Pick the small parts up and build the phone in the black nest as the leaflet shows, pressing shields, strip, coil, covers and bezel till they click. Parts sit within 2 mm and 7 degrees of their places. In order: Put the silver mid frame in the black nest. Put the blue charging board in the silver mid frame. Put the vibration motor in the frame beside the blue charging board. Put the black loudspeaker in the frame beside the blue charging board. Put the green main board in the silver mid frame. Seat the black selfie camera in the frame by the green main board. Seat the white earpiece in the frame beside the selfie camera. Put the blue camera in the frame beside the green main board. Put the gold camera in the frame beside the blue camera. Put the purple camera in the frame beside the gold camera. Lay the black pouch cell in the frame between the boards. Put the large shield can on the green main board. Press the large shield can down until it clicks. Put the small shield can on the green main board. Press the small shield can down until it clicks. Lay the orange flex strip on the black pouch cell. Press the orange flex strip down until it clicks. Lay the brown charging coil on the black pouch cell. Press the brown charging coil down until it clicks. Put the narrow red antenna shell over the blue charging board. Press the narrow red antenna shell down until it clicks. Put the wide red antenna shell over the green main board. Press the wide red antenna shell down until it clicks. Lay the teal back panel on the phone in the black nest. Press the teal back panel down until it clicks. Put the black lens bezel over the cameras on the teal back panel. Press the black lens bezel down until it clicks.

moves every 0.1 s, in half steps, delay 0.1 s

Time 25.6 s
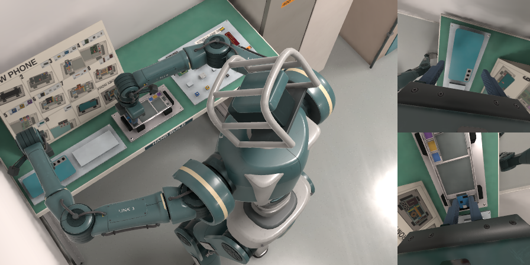C563 R458921473500600500561500421023e527861502 L395912420500600501438500579088e438851359

hold
hold
R500500502496500506500
R500502506491500509500
R500504504493500508500
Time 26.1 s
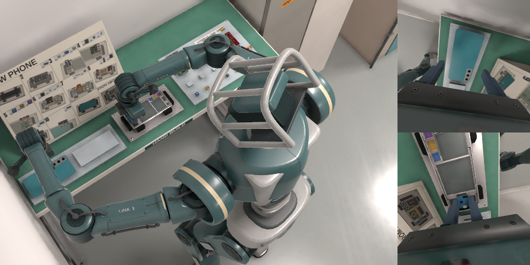C563 R458921473499600499561500421023e528861503 L395912420501600501438500579088e438851359

R500504500
R498504500
R500504502
hold
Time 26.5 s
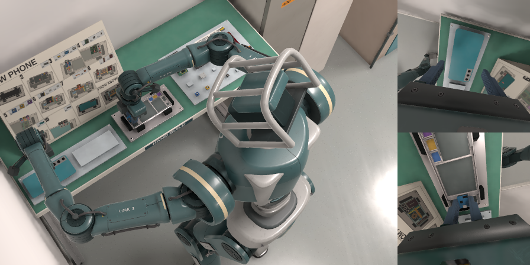C563 R458921473495600496561500421023e529862505 L395912420501600501438500579088e438851359

R500502500
hold
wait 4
R502498498502500498500
R502496496502500496500
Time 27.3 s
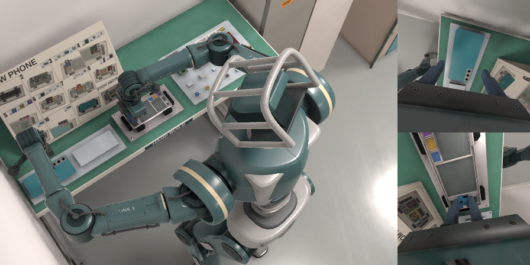C563 R458922474495600496561500421023e529862505 L395912420500600501438500579088e438851359

R500498498502500496500
hold
R500502502
hold
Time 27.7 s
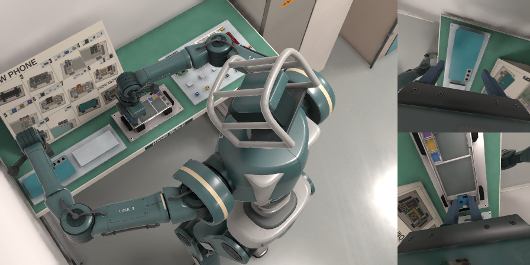C563 R458922473498600498561500421023e528862504 L395912420501600501438500579088e438851359

hold
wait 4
R498498502498500502500
R498496502496500506500
R500498500
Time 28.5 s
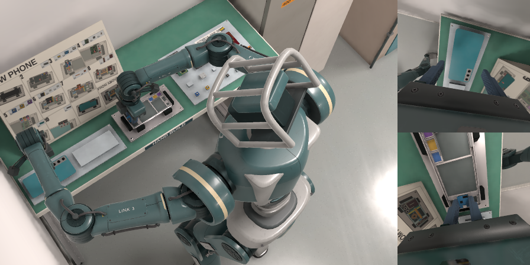C563 R458921474496600497561500421023e529862504 L395912420501600501438500579088e438851359

R502502498
hold
hold
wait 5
R498498498502500496500
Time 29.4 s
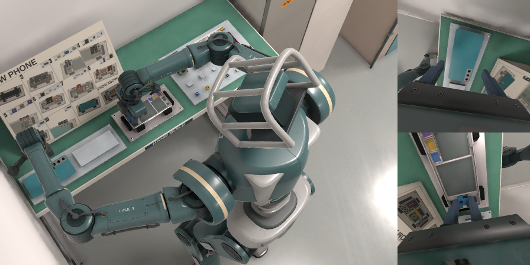C563 R458922473495600496561500421023e530862505 L395912420501600501438500579088e438851359

R498498498502500494500
R498500500502500496500
R500502502
hold
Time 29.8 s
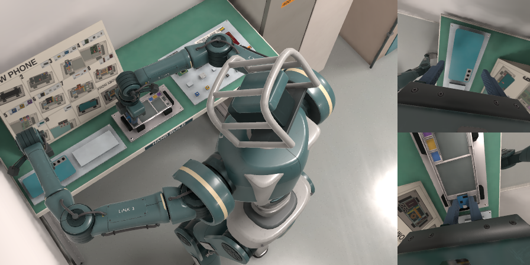C563 R458921473498600497561499420023e528862503 L395912420501600501438500579088e438851359

hold
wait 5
R500500500500500500510
R502500500500500500505
hold
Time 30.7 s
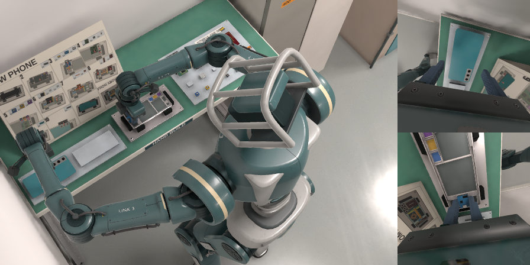C563 R458922473498600498561499421028e528862503 L395912420501600501438500579088e438851359

R500500500
R498498500
R500494500
R500490500
R500488500
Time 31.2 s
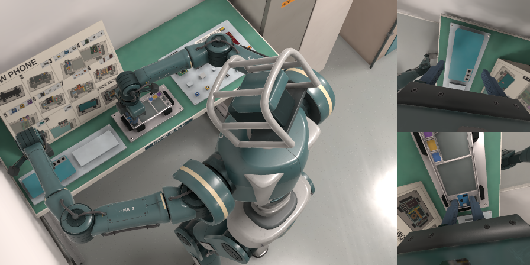C563 R458921473498600498561499421028e528861504 L395912420501600501438500579088e438851359

R500490500
R500496500
hold
hold
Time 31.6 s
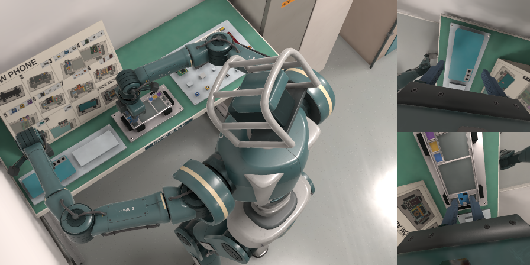C563 R458919473498600498561499421028e528860504 L395912420500600501438500579088e438851359

hold
hold
R500500500500500500472
hold
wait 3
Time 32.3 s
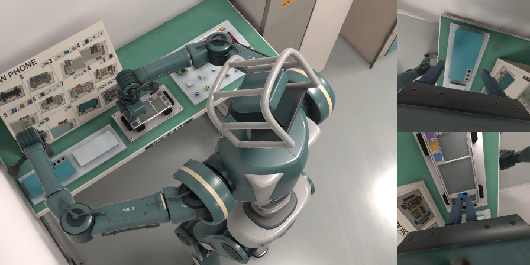C563 R458919473498600498561499421006e528860504 L395912420500600501438500579088e438851359

hold
R500502500502500498500
R500508500504500496500
R500510500504498496500
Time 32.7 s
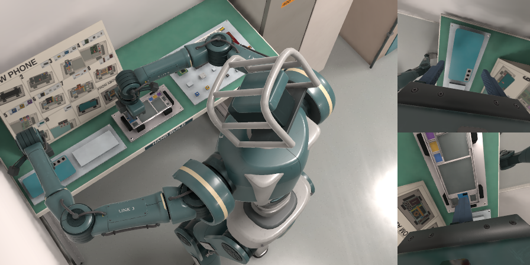C563 R458920473499600499561500420000e528860503 L395912420500600501438500579088e438851359

R500510500
R500508500
R500506500
hold
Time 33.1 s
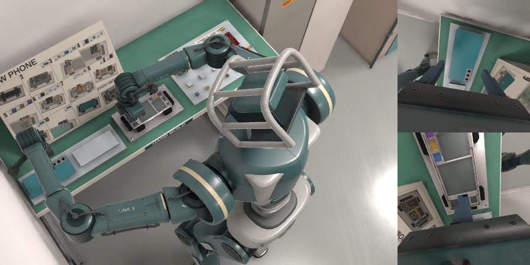C563 R458922473500600500561500421000e527861502 L395912420500600501438500579088e438851359

hold
R502502500
hold
R502502502
hold
R502500502
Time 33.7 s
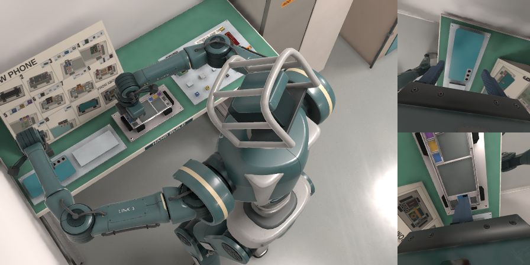C563 R458922473500600500561500421000e527861502 L395912420500600501438500579088e438851359

R500498500
R500492500
R500488500
R500486500500500500540
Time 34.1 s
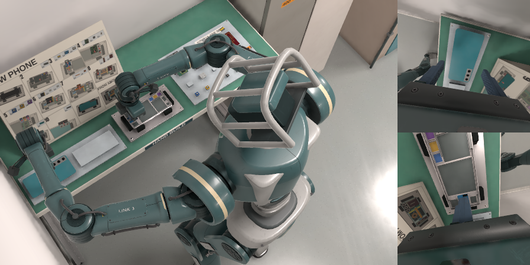C563 R459921473500600500561500421000e527861502 L395912420501600501438500579088e438852359

R500488500
R500492500
R500496500
hold
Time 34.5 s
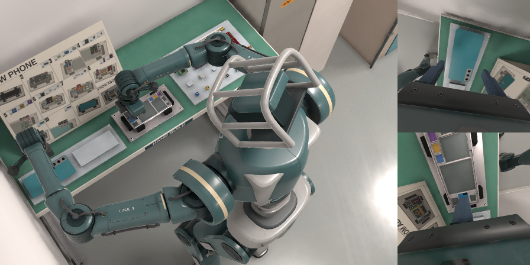C563 R459918474500600500561500421003e527859503 L395912420500600501438500579088e438851359

hold
hold
hold
hold
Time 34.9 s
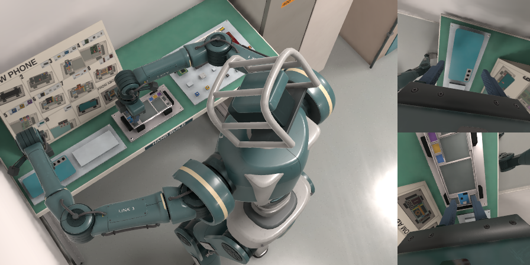C563 R459918474500600500561500421039e527859503 L395912420500600501438500579088e438851359

hold
R506492506500500500490
R513484519500498500500
R529486542500488500500
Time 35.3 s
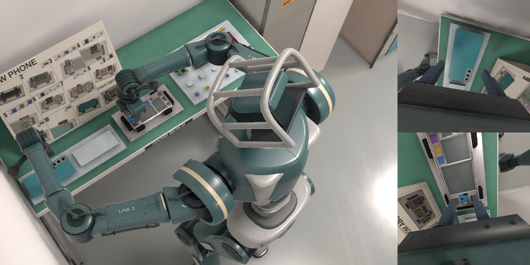C563 R459917475500600500562500421040e528859504 L395912420501600501438500579088e438851359

R548492561500478500500
R559496576498470498500
R565500583498464498500
R565502583500462498500
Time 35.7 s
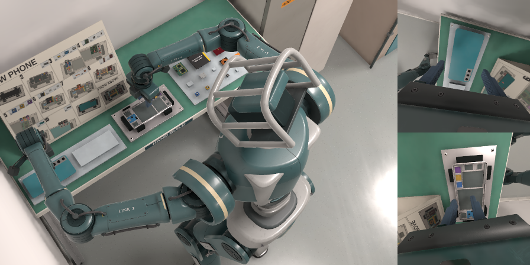C563 R470915489500600500575500434030e537858516 L395912420501600501438500579088e438852359

R563502580500462498500
R557500576500464498500
R555500574500464500500
R555500572498464500500
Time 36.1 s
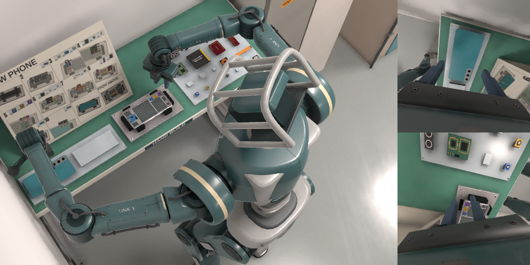C563 R483916506500600500591500458030e553857528 L395912420501600501438500579088e438852359

R557500572498462498500
R555500570500462498500
R553500570500462500500
R553500570500464500500
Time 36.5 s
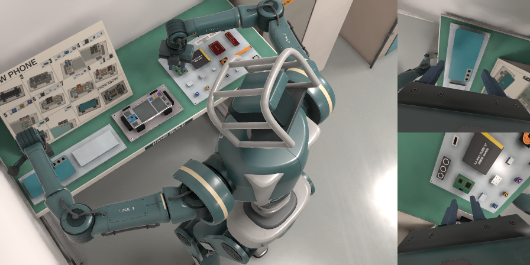C563 R496916522500600500599500486030e568856534 L395912420501600501438500579088e438852359

R553500570500464498500
R553502572500462498500
R555502572500462500500
R557500572500462500500
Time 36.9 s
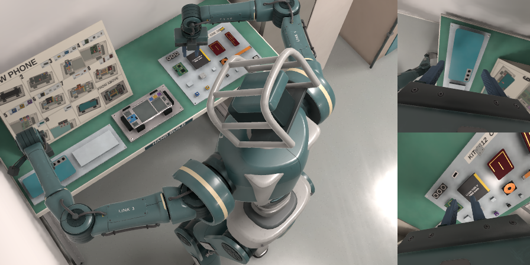C563 R507916538500600500599500514030e580855538 L395912420501600501438500579088e438851359

R557500574500462500500
R559500576500462498500
R561502578500462498500
R563502580500462500500
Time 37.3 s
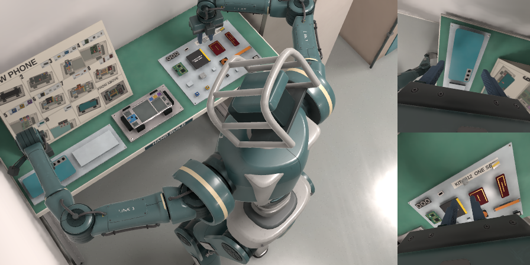C563 R520916554500600500591500542030e592854538 L395912420501600501438500579088e438851359

R561506578500464500500
R555520570500468498500
R544534557500472498500
R528542534500480500500
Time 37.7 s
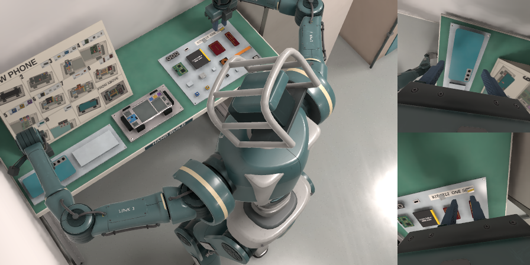C563 R533919570500600500577500563030e599855538 L395912420500600501438500579088e438851359

R509538511500488500500
R500524500
R498510500
hold
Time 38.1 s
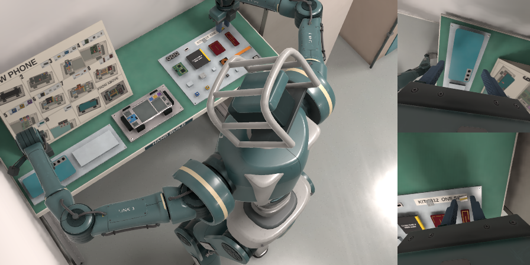C563 R535925573500600500572500569030e599857538 L395912420501600501438500579088e438851359

hold
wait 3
R500502500500498500496
R500506502
R500510502500498500500
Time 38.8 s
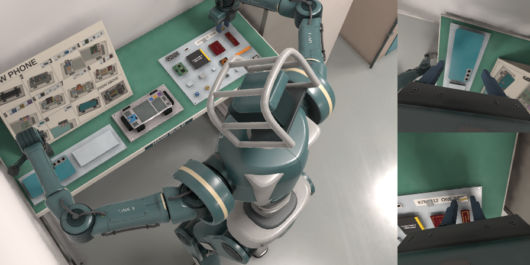C563 R535926573500600500572500569027e599858538 L395912420500600501438500579088e438851359

R498510500
hold
R500502500
hold
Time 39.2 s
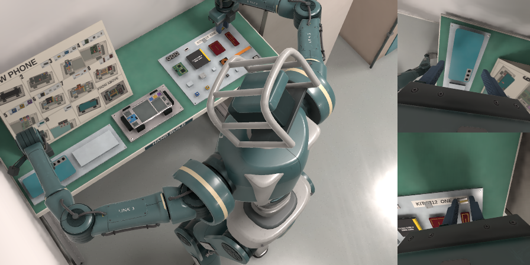C563 R534927574500600500571500570026e598858538 L395912420500600501438500579088e438851359

R500500500500498500488
R500500500
hold
hold
hold
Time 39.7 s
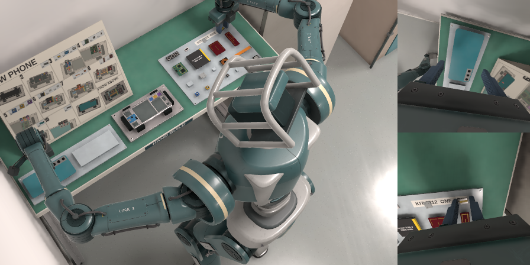C563 R534928574500600500571500571026e598858538 L395912420501600501438500579088e438851359

hold
hold
hold
R500486500500500500496e500486502
R498468498
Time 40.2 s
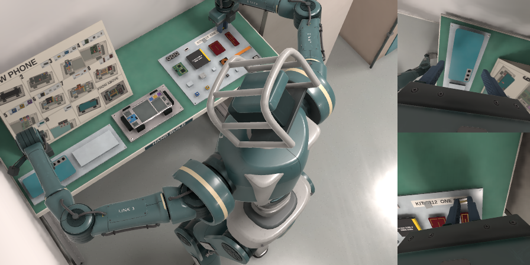C563 R534928574500600500571500571017e598858538 L395912420500600501438500579088e438851359

R485450481500502502500
R471446460
R454462435500502500500
R440482416
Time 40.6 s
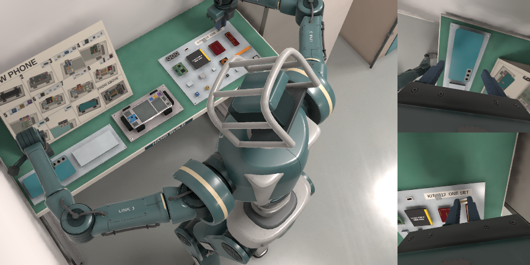C563 R531918569499600500571500570017e599854538 L395912420500600501438500579088e438851359

R436494411500504500500
R436498411
R436500409498504500500
R436500409
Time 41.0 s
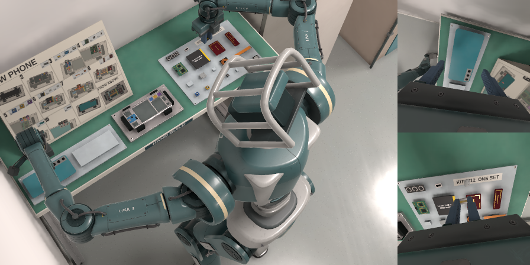C563 R518916550500600500573500568017e592854538 L395912420500600500438500579088e438851359

R436500409500502500500
R436500409500502500500
R436500409500504500500e433498487
R436500407
